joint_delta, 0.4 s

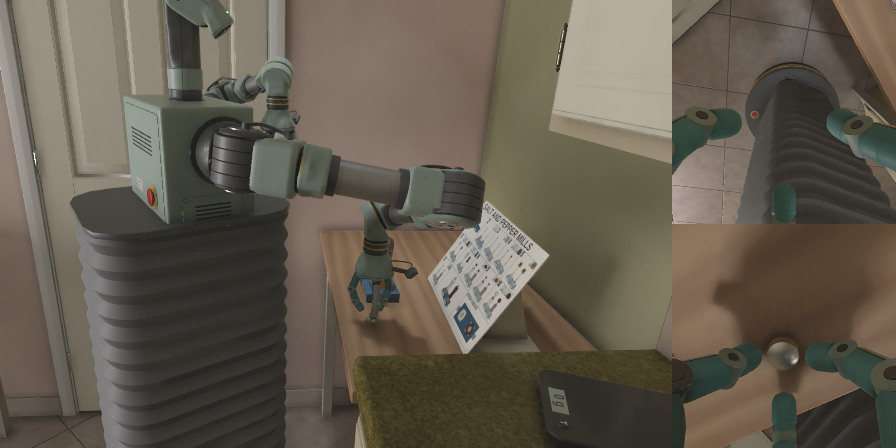R joints 83 41 -113 121 -134 82 61, 385 -181 44, 0 0 -100, -100 0 0, 35, tips 0 -26 147, 22 12 146, -22 13 147. L joints 97 51 -70 133 -118 133 2, 343 217 326, 0 0 -100, 82 -57 0, 65, tips 0 40 146, 35 -20 146, -35 -20 146. Torso joints 436. Base. Camera -282 -954 605, 55 77 -33, 82 -57 4

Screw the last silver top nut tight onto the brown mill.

R469492495477478482505501i501499500m500500500 L500500500500500500500501t500500500i500500500m499500500 B500500500
